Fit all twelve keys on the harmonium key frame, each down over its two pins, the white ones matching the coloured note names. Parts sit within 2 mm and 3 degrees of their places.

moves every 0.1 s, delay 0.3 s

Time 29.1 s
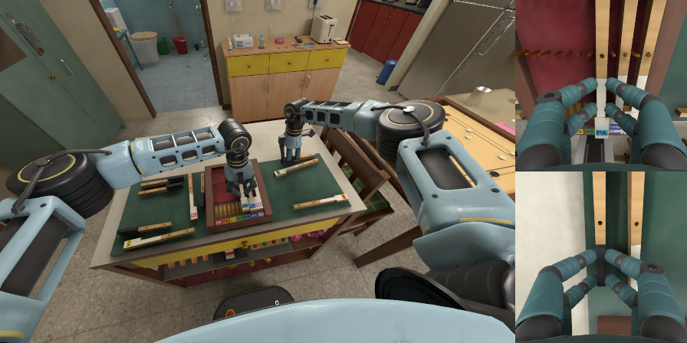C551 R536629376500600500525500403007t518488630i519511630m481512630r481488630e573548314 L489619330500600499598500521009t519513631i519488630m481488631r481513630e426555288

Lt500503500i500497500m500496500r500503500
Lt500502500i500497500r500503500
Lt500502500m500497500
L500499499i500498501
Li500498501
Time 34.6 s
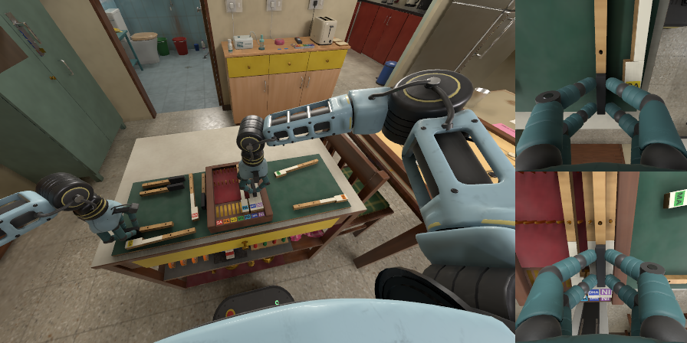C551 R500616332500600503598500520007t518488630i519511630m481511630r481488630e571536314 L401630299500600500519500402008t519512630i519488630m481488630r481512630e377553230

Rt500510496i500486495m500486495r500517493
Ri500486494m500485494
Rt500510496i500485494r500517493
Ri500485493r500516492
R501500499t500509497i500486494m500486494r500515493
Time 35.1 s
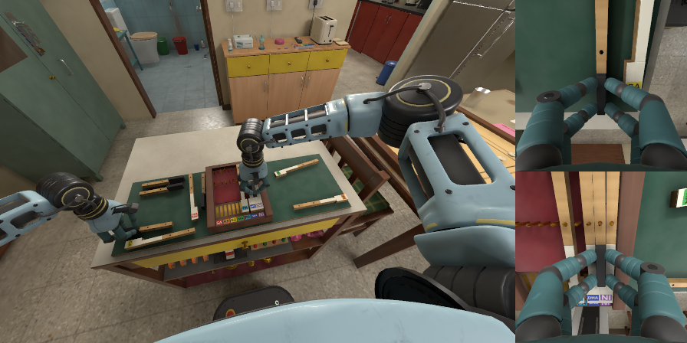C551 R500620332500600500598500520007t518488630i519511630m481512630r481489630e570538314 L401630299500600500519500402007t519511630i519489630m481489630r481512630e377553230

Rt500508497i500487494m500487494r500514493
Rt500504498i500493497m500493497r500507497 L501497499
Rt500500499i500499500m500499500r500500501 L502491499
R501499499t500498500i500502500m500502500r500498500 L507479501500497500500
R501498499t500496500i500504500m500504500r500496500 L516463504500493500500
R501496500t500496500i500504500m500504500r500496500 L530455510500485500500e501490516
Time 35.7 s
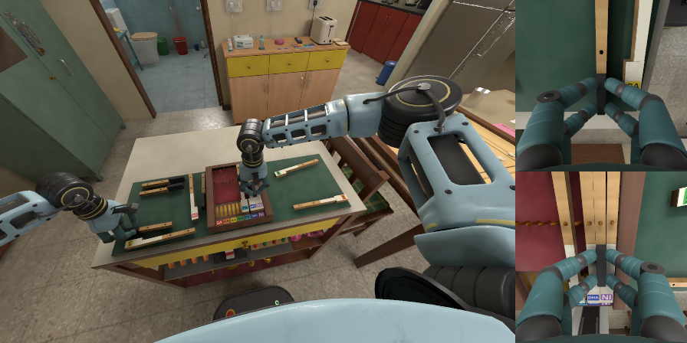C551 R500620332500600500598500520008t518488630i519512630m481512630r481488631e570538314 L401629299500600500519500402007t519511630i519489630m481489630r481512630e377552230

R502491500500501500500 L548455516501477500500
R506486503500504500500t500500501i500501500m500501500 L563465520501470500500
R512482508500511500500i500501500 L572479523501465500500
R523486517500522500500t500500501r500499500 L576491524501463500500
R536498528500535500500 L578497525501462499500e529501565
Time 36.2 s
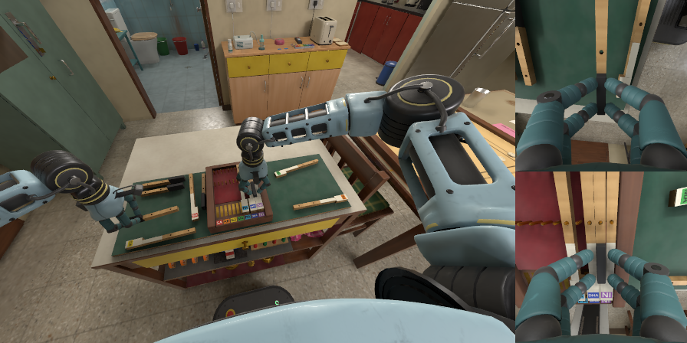C551 R500618332500600500598500519017t518483630i519516631m481517631r481484631e571537314 L415613304500600501541501409007t519511630i519489630m481489630r481512630e378549237

R547511538500546500500m500501500 L579499525501461499500e536500565
R554522544500553500500 L579500525502461499500e542500562
R559523547500557500500 L579500525502461499500
R560518548500559499500 L579499525502461499500
R557510545500556499500e514507496 L579499525502462498500
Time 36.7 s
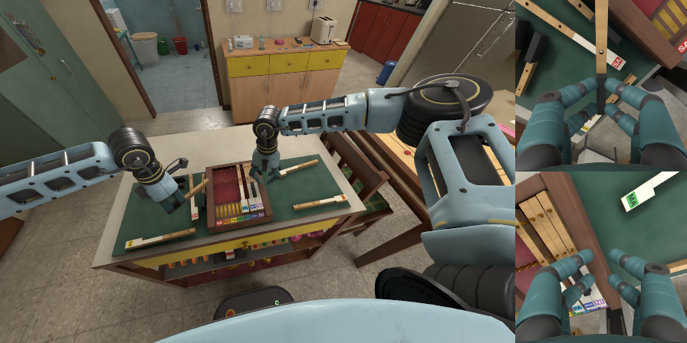C551 R514618344500600500595500469017t518484631i519517631m481517631r481483631e579537312 L447611314499600501583502444007t519511630i519489630m481489630r481512630e390549264

R550504540501550499500e509504497 L579500525502462498500
R538501530501538499500e504503499 L574503523503464498500
R525500519501525499500e501503500 L566506520503467498500
R513499510501514500500 L551506515502474498500
L533505510502482499500
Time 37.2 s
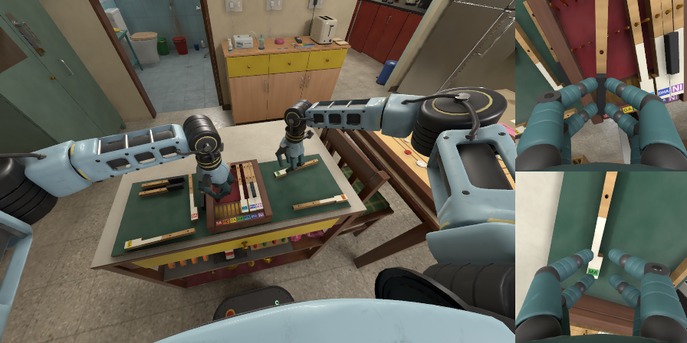C551 R536623362500600499547500412017t518484631i519517631m481517631r481483631e585541309 L479611325498600502600502496007t519511630i519489630m481489630r481512630e414550284

L517502506
L506501502
hold
hold
hold
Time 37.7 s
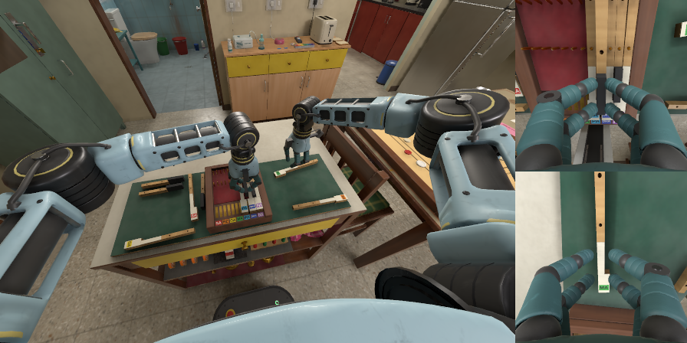C551 R540623365500600500536500407017t518484631i519517631m481517631r481483631e586541309 L493613330498600504598501521007t519511630i519489630m481489630r481512630e428552289

hold
hold
R499499498 L498500499
R498499498
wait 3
R499507499 L498500498
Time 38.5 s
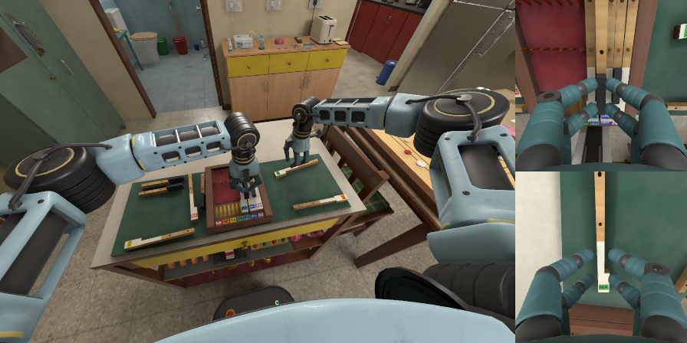C551 R539623365500600500536500407017t518484631i519517631m481517631r481483631e586541309 L493613330499600504598501521007t519511630i519489630m481489630r481512630e428552289

R499516499 L498501498500500499500
R499523499 L498502498
R499523499 L498504499
R500519498 L498505499
R500512498t500504500i500496500m500496500r500505500 L499505499
R499506498 L499505498
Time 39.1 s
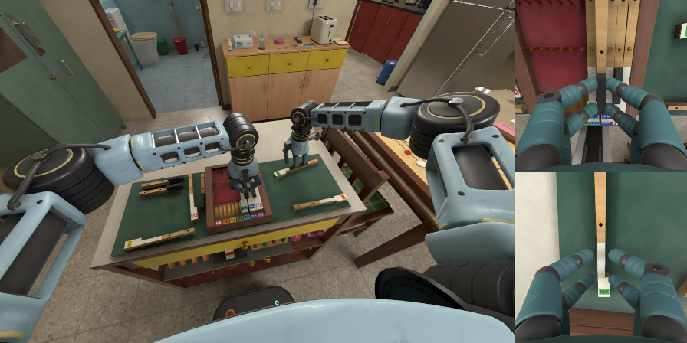C551 R539628365500600500536500407017t518484631i519517631m481517631r481483631e585544310 L493614330499600504598500521007t519511630i519489630m481489630r481512630e427552289

Rt500504500i500496500m500496500 L499505498
Rr500503499 L499504499499500500500
Rt500506498i500491497m500491497r500509496 L499504500498500500500
Rt500510496i500485494m500486494r500515493 L500503500497500499500t500491497i500515493m500516492r500484492
Rt500508496i500487494r500513494 L500502500497500499500
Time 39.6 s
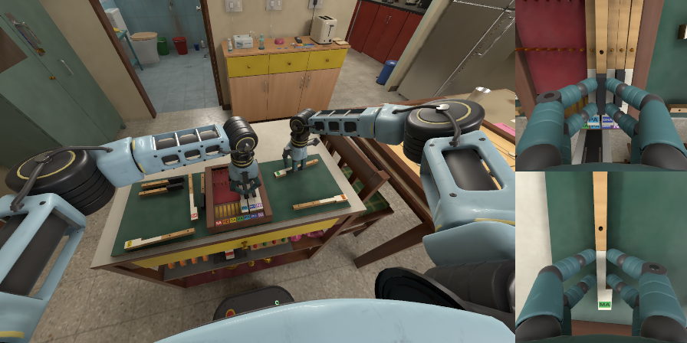C551 R539632365500600500536500407010t518487631i519514631m481514631r481487631e584546310 L493616330499600504598500521007t519511630i519489630m481489630r481512630e427553289

Rt500506497i500489495m500490496r500510496
Rt500505498i500491496m500491497r500509497
R500499499
Rt500506498i500490496m500490496r500510496 Lt500492497i500514494m500515493r500485493
hold
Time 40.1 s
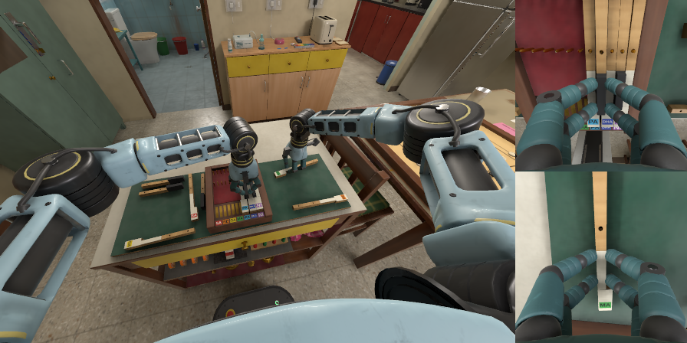C551 R539632365500600500536500407007t518488630i519512630m481512630r481489630e584546310 L493617330500600500598500520007t519511630i519489630m481489630r481512630e428554289

Lt500493497i500513494m500514493r500486493
R499496498i500491496m500491496r500509496 Lt500496498i500507497m500507497r500493497
R499492498500499499500 Lt500499500i500501500m500501500r500499500
R495480496500497499500 L499498499t500502500i500498500m500498500r500502500
R488465492500492500500 Lt500504500i500496500m500496500r500504500
R475453484500483500500 L497496498500501500500t500504500i500496500m500496500r500504500
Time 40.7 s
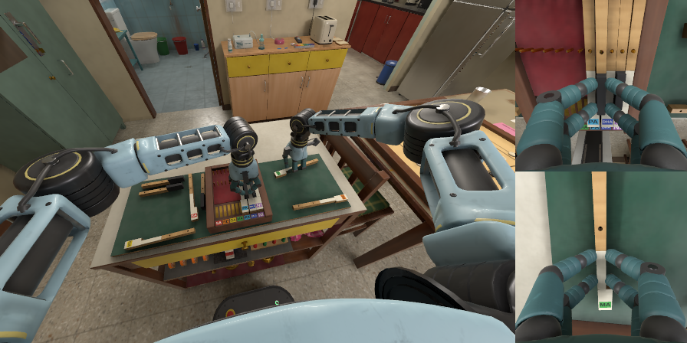C551 R539632365500600500536500407007t518488630i519512630m481512630r481489630e584545310 L493617330500600500598500520008t519512630i519488630m481488630r481512630e428554289

R460449473500472500500 L494495495500503500500
R447457465500463500500e485477502 L483494490500509500500t500501500i500499500m500499500r500501500
R439471460499457500500 L468494482500519500500
R434484457499454500500 L452495474500529500500t500500501i500500501m500499501
R433493456499452500500 L439497467500537500500t500501501r500500501
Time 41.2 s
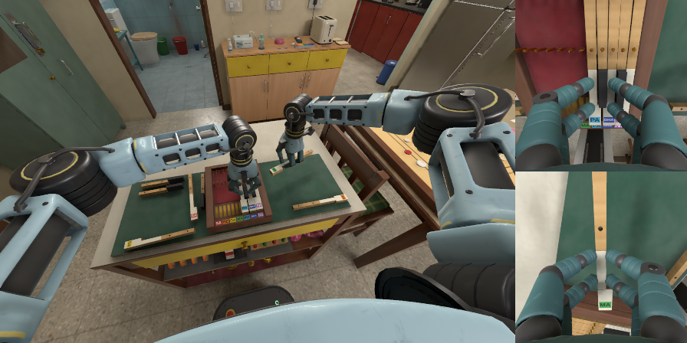C551 R528615358500600501561501420007t518488630i519512630m481512630r481489630e583537310 L491616329500600500599500517017t519516630i519484630m481484630r481517630e426554288

R433498455500452500500 L431501462499542500500
R434501455500452500500 L427506459499545500500
R438504458499456501500 L425513458499546501500
R445509463499461501500 L425520458499546501500
R458511471499470501500 L426521458499546501500
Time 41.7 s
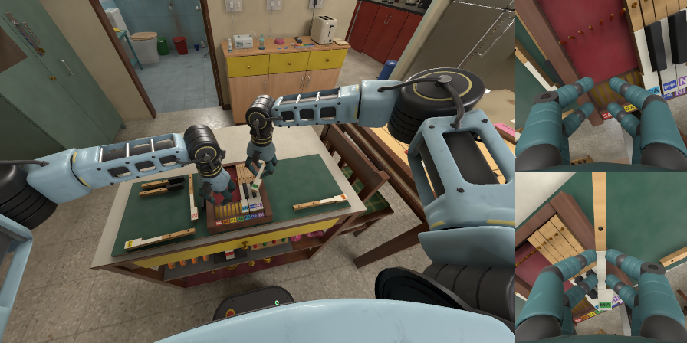C551 R501611340501600500597499477007t518488630i519512630m481512630r481489630e569535313 L467616317500600501594500466018t519517631i519483631m481483631r481517631e402552276

R473510481500480501500 L427515458499546501500
R486506489500489501500 L431508460499544501500
L437503464499540501500i500499500
L451501471499531501500
L467500481499521501500
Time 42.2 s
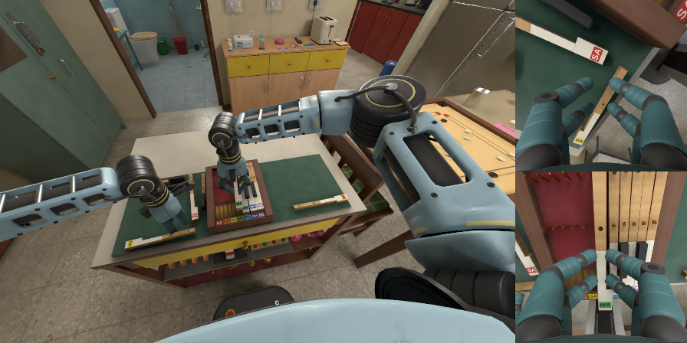C551 R484615329501600499598500518007t518488630i519512630m481512630r481489630e556538314 L437622300500600501554500416018t519517631i519483631m481483631r481517631e382552248

R501500500 L482500489499512501500
hold
hold
hold
L501499499500500500500
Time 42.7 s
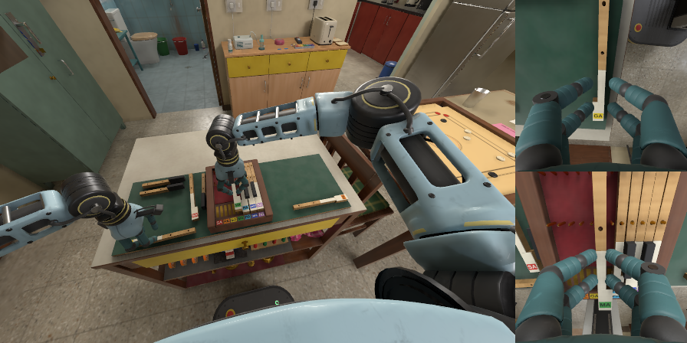C551 R483616329500600499598500520007t518488630i519512630m481512630r481489630e556539315 L422623292500600500526500403019t519517631i519483631m481483631r481517631e377551233

hold
hold
hold
R502499500 L502500500
R503500500 L503499500
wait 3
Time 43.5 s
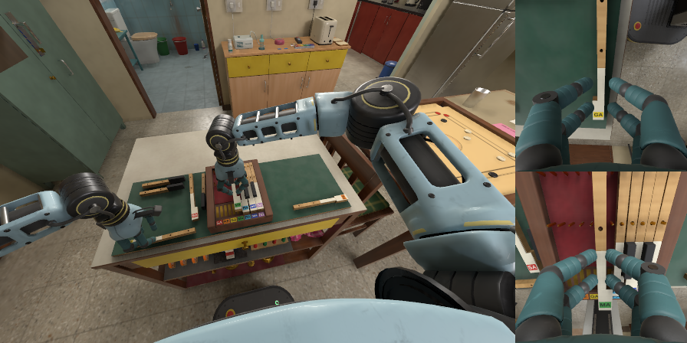C551 R484616329500600499598500519007t518488630i519512630m481512630r481489630e556539315 L422623292500600500526500403019t519517631i519483631m481483631r481517631e377551233

hold
L501508499
R501501499 L501517499
R501503499 L501524499
R500504499500501500500 L501524500
R500505499 L501519499
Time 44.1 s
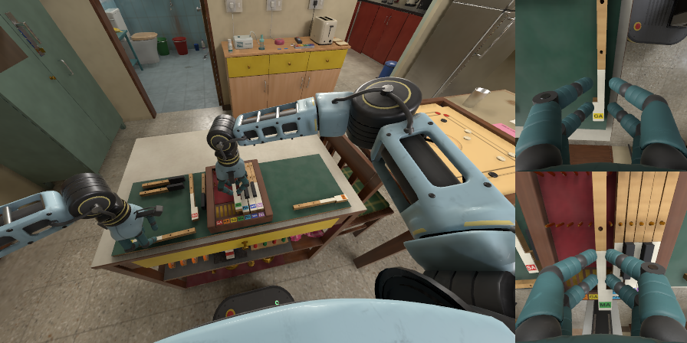C551 R484616329500600499598500519007t518488630i519512630m481512630r481489630e556539315 L423625292500600500526500403019t519517631i519483631m481483631r481517631e377552234

R500506499 L501512499t500495500i500505500m500505500r500496500
R501506499501501500500e496501500 L501506499t500494498i500510497m500510497r500490497
R501506499e496501500 Lt500496500i500505500m500505500r500496500
R501504499500500500500e497501500 Lt500493498i500511496m500511496r500489496
R502504499500499500500e499502500 Lt500491497i500513495m500514494r500486494
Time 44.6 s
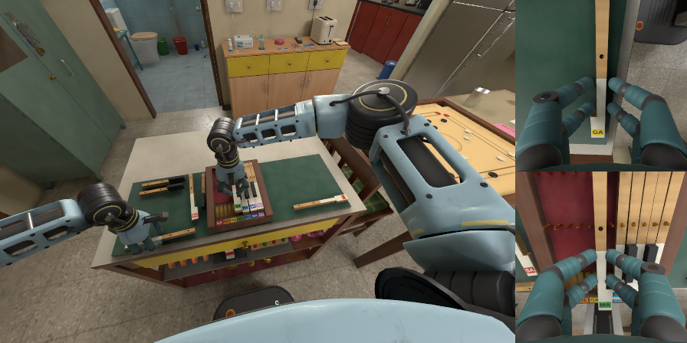C551 R483618329500600499598500518007t518488630i519512630m481512630r481489630e555540315 L423632292500600500526500403012t519514631i519486631m481486631r481514631e378554235

R502502500499498500500e500502500 Lt500492496m500513494e500497502
R502501500498498500500t500504498i500493497m500492497r500506498 Lt500494498i500510496m500510496r500489496
Rt500501499i500497499m500497499r500502499 Lt500496498i500508496m500508496r500491496
Rt500499500i500501500m500501500r500499500 Li500508497m500508497r500492497
Rt500497500i500503500m500504500r500497500 Li500507497
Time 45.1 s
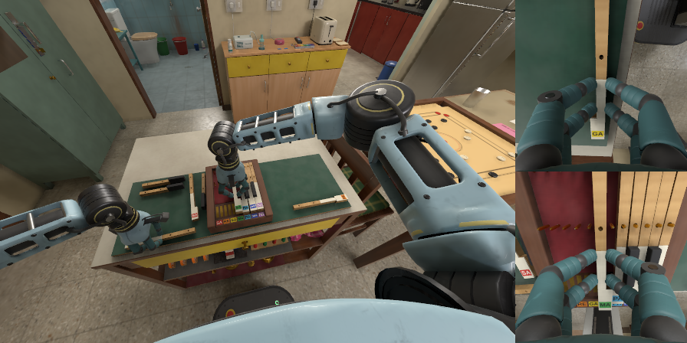C551 R484620330500600499598500520007t518488630i519512630m481512630r481489630e555540315 L423633293500600500526500403008t519512630i519488631m481488631r481512631e378554235

Rt500495500i500505500m500505500r500496500 Li500508497
Rt500496500r500496500 Lt500494498i500509496m500510496r500490496
Rt500497500r500496500 Li500510496m500511496
Rt500498500i500502500m500502500r500497500
Ri500502500
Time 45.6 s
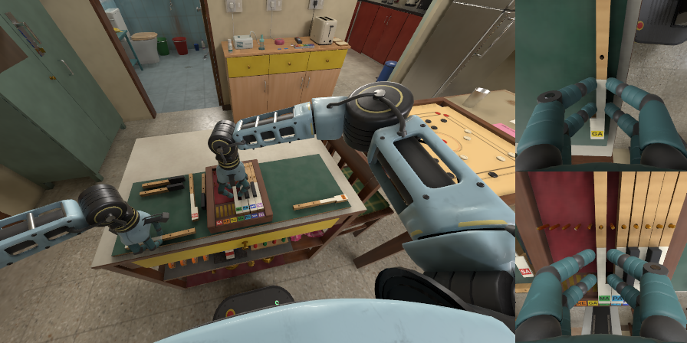C551 R484620329501600498598500520016t518484630i519516630m481517630r481485631e555541315 L423633293500600500526500403008t519512630i519488630m481488631r481512631e378553236

Rt500498501i500502501 Li500509496
Rr500499501 Lm500510496
R502499499
Rr500499500
hold
hold
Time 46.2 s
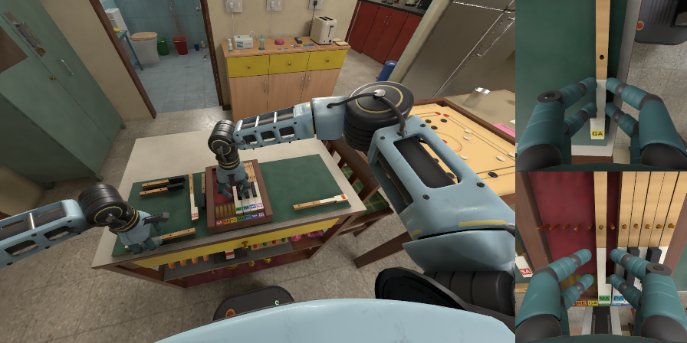C551 R484620329501600498598500520022t518480631i519519631m481519631r481481631e555541315 L423633293500600500526500403008t519512630i519488630m481488631r481512631e378553236

R505493499500498500500t500501500i500499500m500501501r500501500 L502494499
R511486499500495500500t500504499i500494499m500496499r500506499 L503487500500499500500
R528476498500485501500t500508497i500488496m500490497r500512496 L509471504500494500500
R546471498500475501500t500511496i500484494m500484494r500516494 L519458510500486500500
R565479498501465501500t500499501i500503501m500501501r500498501 L535453520500475500500
R577495497501459500500 L549457529500464500500
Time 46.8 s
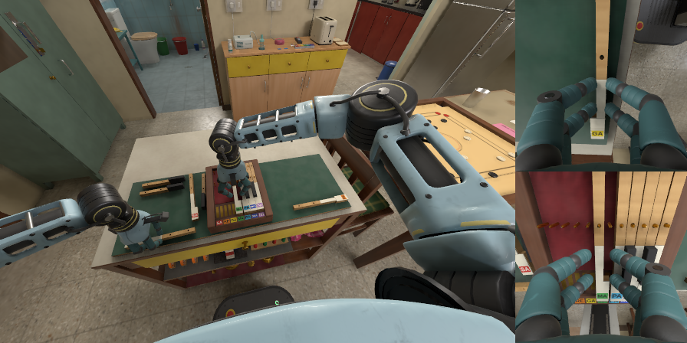C551 R486617329501600498597500524017t518482631i519516631m481518631r481483631e559538315 L423630293500600500526500404008t519512630i519488630m481488631r481512631e378553235

R584516497500455500500 L560471536500456500500e526492567
R586529496500453500500e569513476 L566484540500451500500
R586531496500452500500e567513469 L568493541500449500500
R586526495500452500500 L569497541501448500500
R586516495500452499500 L570500540501448499500
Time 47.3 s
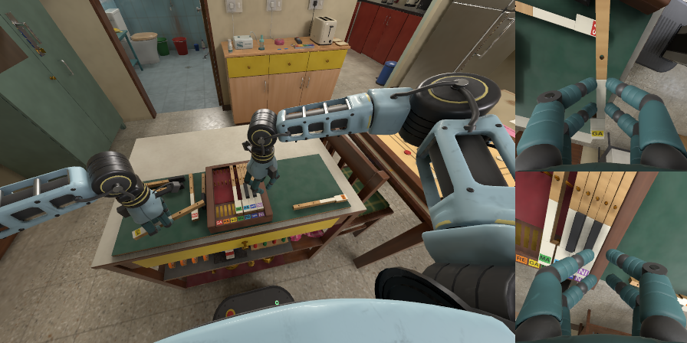C551 R513614329500600499572501569016t518483631i519516631m481516631r481485631e588538309 L440614303500600500565500424008t519512630i519488630m481488631r481512631e385549256

R585508495500453499500 L568502540501449499500
R578503495500456499500 L562504537502454499500
R568501496500462499500 L552506531502460500500
R549500496500472499500 L536506521502472500500
R530500497500483499500 L521504513501483499500
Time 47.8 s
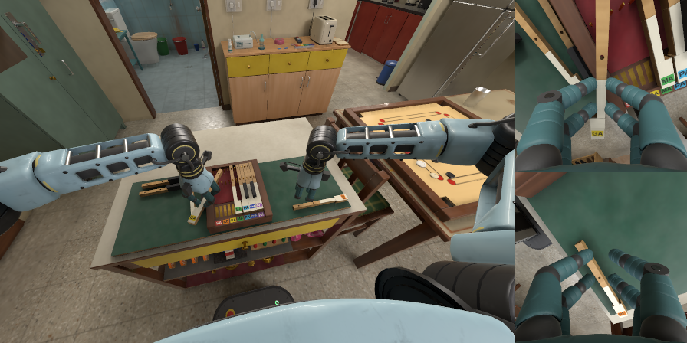C551 R549622328499600500512500599017t518483631i519517631m481517631r481484631e614543289 L468613321500600499599500488008t519512630i519488630m481488631r481512631e407550280

R514499498500491499500 L509502506501492499500
hold
hold
hold
hold
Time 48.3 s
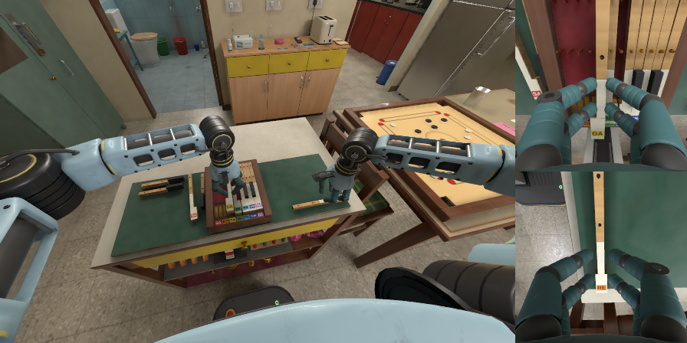C551 R565622327499600500479500598017t518483631i519517631m481517631r481484631e620546278 L480615328500600500598500521008t519512630i519488630m481488631r481512631e417552286

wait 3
R498499498 L497500499t500495498i500508497
hold
hold
R498499499
hold
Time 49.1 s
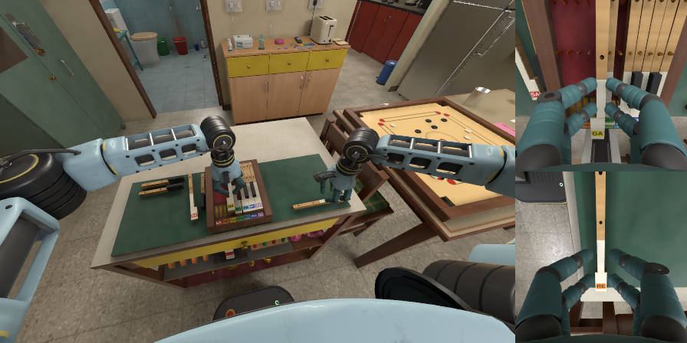C551 R565622327500600500479500598017t518483631i519517631m481517631r481484631e621546278 L480615329500600500598500521008t519512630i519488630m481488631r481512631e417552285

hold
hold
R500508499 L499500498
R500517498 L499501498
R500524498 L498503499
R500524498 L499504499
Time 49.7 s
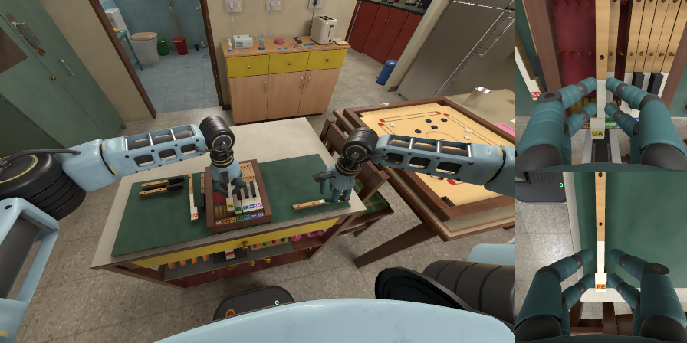C551 R565622327500600500479500598017t518483631i519517631m481517631r481484631e620546279 L480615329500600500598500521008t519512630i519488630m481488631r481512631e417552285

R500519499 L499505499
R499512499t500505500i500495500m500495500r500504500 L499506498
R499506499t500506498i500491497m500492497r500509497 L499506498
Rt500504500i500496500m500496500r500504500 L499506499
R500500499t500507497i500490496m500490496r500510496 L499505499
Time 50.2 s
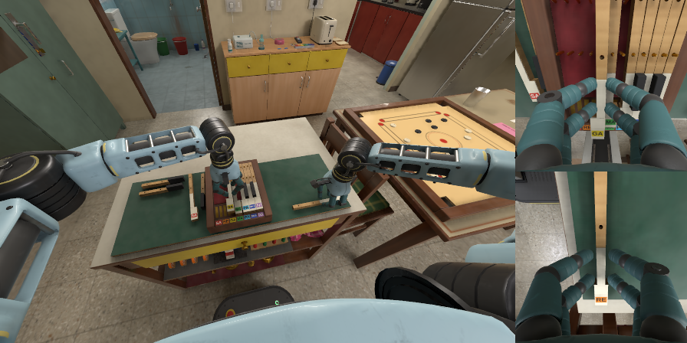C551 R565631327500600500479500598017t518483631i519517631m481517631r481484631e619548281 L480617328500600500598500521008t519512630i519488630m481488631r481512631e417553285

Rt500510496i500485494m500486494r500515494
Ri500486494r500514494 L500502499
Rt500508497i500487495m500488495r500512495 L500501500499500499500t500496499i500506498m500508497r500492497
Rt500507497i500488495 Lt500499499i500502499m500503499r500497499
Rr500511495 L499500499t500501500i500499500m500499500r500501500
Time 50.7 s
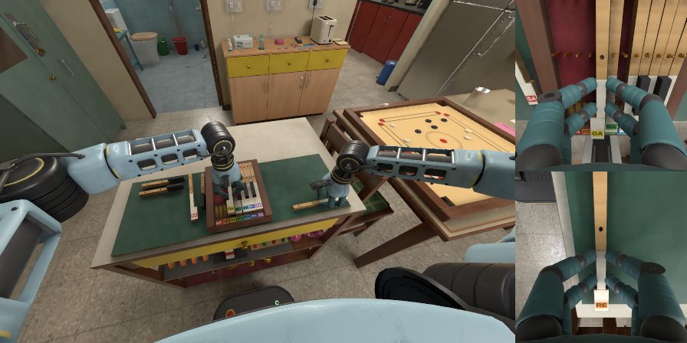C551 R565633327500600500479500598007t518488630i519512630m481512630r481488630e619548281 L480619328500600500598500521008t519512630i519488630m481488631r481512631e417554285

Ri500489495m500489495 L499500499499500500500t500503500i500497500m500497500r500503500
Lt500505500i500495500m500495500r500505500
hold
Lt500504500
Lr500502500
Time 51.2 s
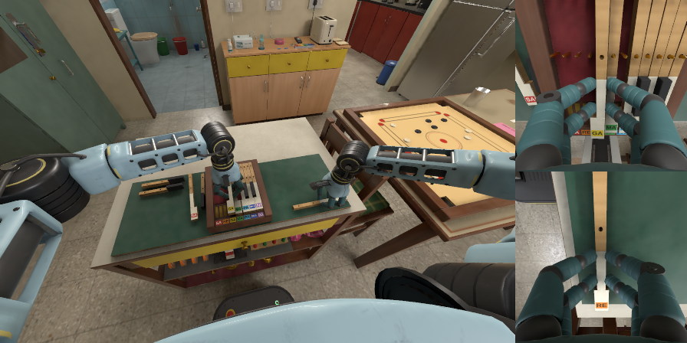C551 R565633327500600500479500598007t518488630i519512630m481512630r481488630e619548281 L480620329501600499598499521012t519514630i519486631m481486631r481513631e417554285

Lt500502500r500502500
L499499498
hold
Lt500500501
L499499499i500499500m500499500r500501500
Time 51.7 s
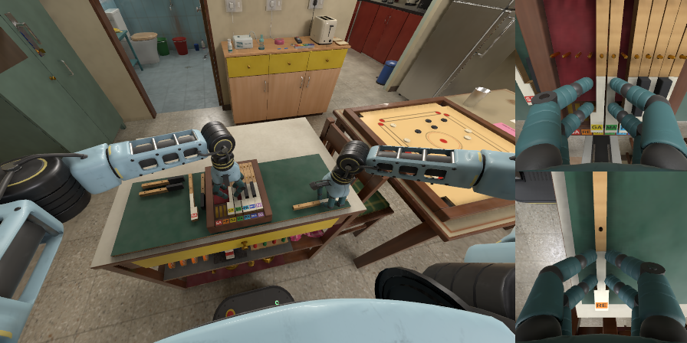C551 R565633327500600500479500598007t518488630i519512630m481512630r481488630e619548281 L480620329501600499598500521020t519518630i519482631m481482631r481517631e417554285

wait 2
R499493499500501500500 L496495500500497500500m500501500
R496484499500502500500 L491492501500493500500t500496499i500506499m500506498r500494499
R486467499500507500500 L478489503501482500500t500498500i500502500m500502500r500498500
R472454499500513500500 L464489506501471501500t500495499i500507498m500507498r500493498
R451452499500523499500 L447493510500458501500t500501500i500499500m500499500r500501500
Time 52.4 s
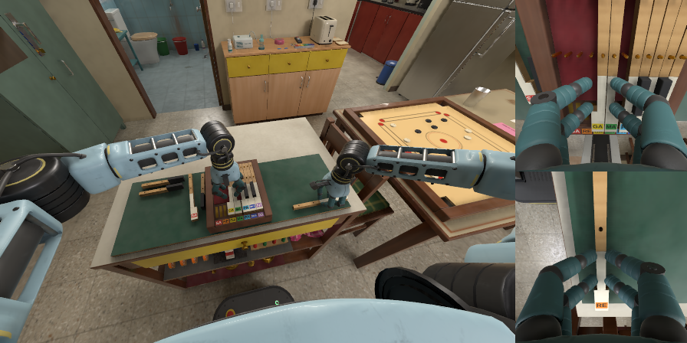C551 R565631327500600500480500598007t518488630i519512630m481512630r481488630e619547281 L479619329501600498597500524020t519518631i519482631m481483631r481518631e416554285

R434460499500532499500 L435499513500449501500t500500501i500499501m500499501r500501501
R421475499500538500500 L428506515500443500500
R415488499500541500500e442483555 L426511515500441501500
R413496499500542501500e433487552 L426510514500441501500
R412499499500543501500e426490546 L427507513500442501500
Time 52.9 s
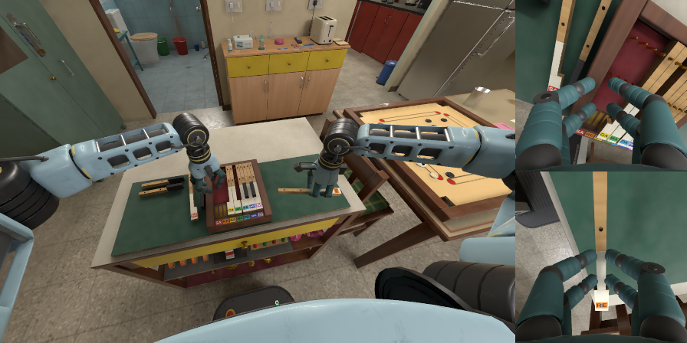C551 R545614327501600500514500599007t518488630i519512630m481512630r481488630e610542293 L458617334501600499567500574016t519516631i519484631m481485631r481516631e405553279

R412500498500543501500 L434503512501447501500
R411500498501543501500 L444501510501455501500
R412500499501543501500 L461500507501468501500
R413501499501543502500i500488495m500488495r500512495 L476500504500481501500
R420504499501540502500 L490499502500491501500
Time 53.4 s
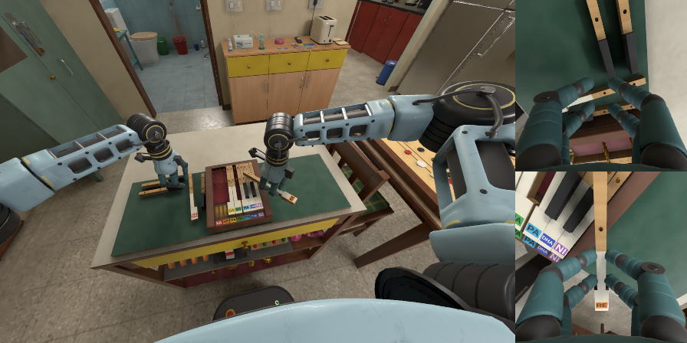C551 R509613327502600499569499573007t518488630i519512630m481512630r481489630e580537311 L429620339501600500494500600017t519516632i519484631m481484631r481517631e396554271

R430506498501535501500 L497499500
R450506499501525501500
R469504499501516501500
R485502500
R495501500
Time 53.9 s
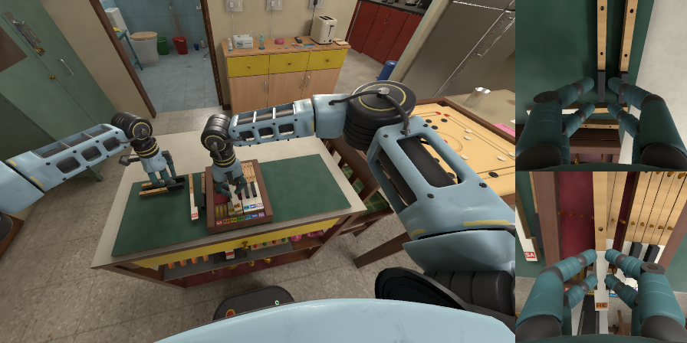C551 R478615327502600499596499527007t518488630i519512630m481512630r481489630e550541314 L423620341500600500476500597017t519516632i519484631m481484631r481517631e396554270

hold
hold
hold
hold
hold
R502500499 L502499499
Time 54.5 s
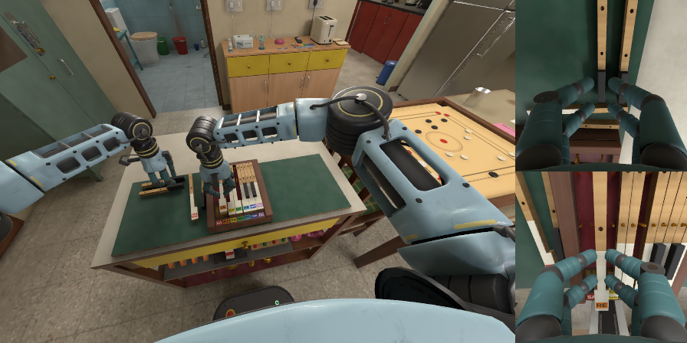C551 R473615327501600500598499521007t518488630i519512630m481512630r481489630e546542313 L423620341500600500476500597017t519516632i519484631m481484631r481517631e396554270

R503500499 L503498499
hold
R503499500
R502499500 L502499499
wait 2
R501500499 L501508499
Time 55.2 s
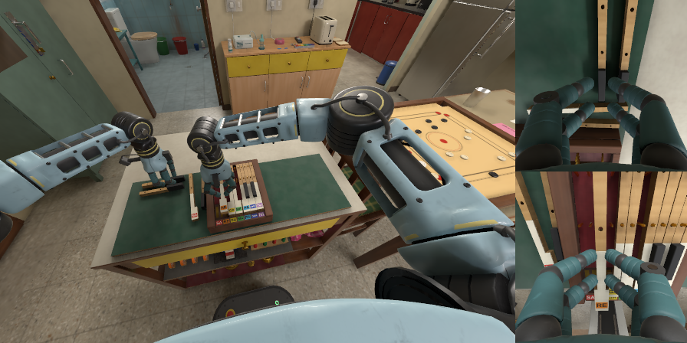C551 R474615327501600500598500521007t518488630i519512630m481512630r481489630e547542313 L424619341500600500476500597017t519516632i519484631m481484631r481517631e396554270

R501501499501501501500 L501517499
R501503499 L501523499
R501505499 L501524500
R500506499500501500500 L501519499
R500506499 L501513499t500496500i500504500m500504500r500495500
R500505499500501500500e497500499 Lt500494498i500507498m500507498r500493498
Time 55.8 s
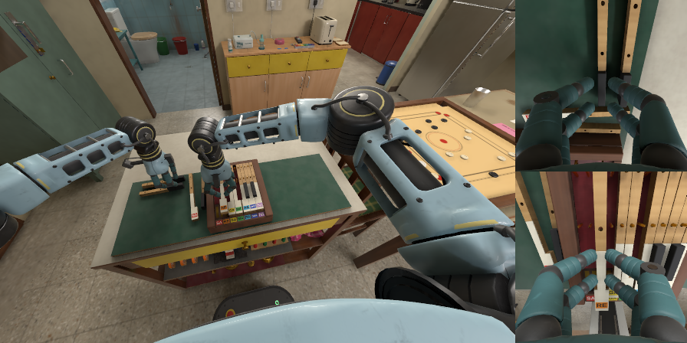C551 R474616327500600501598500520007t518488630i519512630m481512630r481489630e547542314 L424625341500600500476500597017t519516632i519484631m481484631r481517631e397556271

R501505499 L501502499t500497500i500504500m500504500r500496500
R501504499 Lt500495498i500506498m500506498r500494498
R502504499500499500500 Lt500494498i500508497m500508497r500492497
R502503499499499500500 Li500507497m500507497r500493497
R502502500498499500500t500505498i500491496m500491496r500509496 Lt500496499i500505498m500506498r500495498
